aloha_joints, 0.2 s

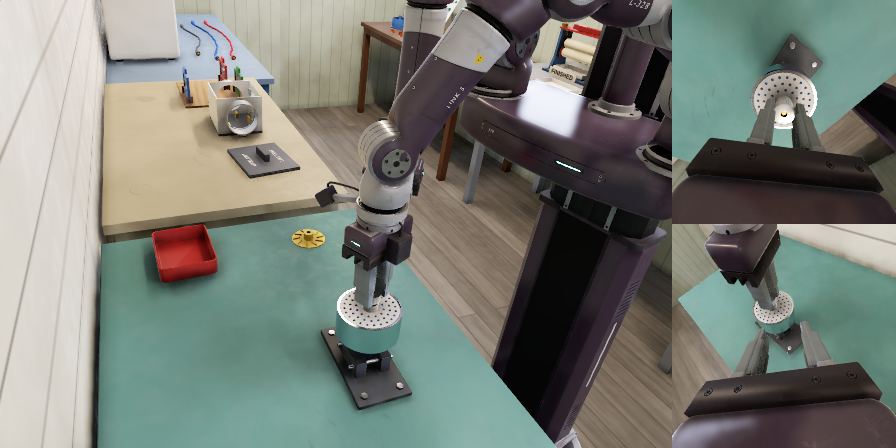R joints -2 4 77 99 143 55 -1, 413 -66 196, 64 52 -57, 63 -77 1, 46. L joints -20 48 19 79 0 33 125, 488 29 149, -1 0 -100, -97 -26 1, 27. Torso joints 824. Base. Camera 863 479 620, -48 -71 -52, -85 53 6
[-0.356, 0.844, 0.337, 1.379, 0.002, 0.585, 2.185, 0.29, -0.040, 0.075, 1.342, 1.723, 2.502, 0.961, -0.011, 0.49, 0.824, 0.000, 0.000, 0.000]

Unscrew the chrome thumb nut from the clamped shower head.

[-0.355, 0.842, 0.341, 1.377, 0.006, 0.586, 2.618, 0.01, -0.040, 0.075, 1.342, 1.723, 2.502, 0.961, -0.010, 0.49, 0.824, 0.000, 0.000, 0.000]
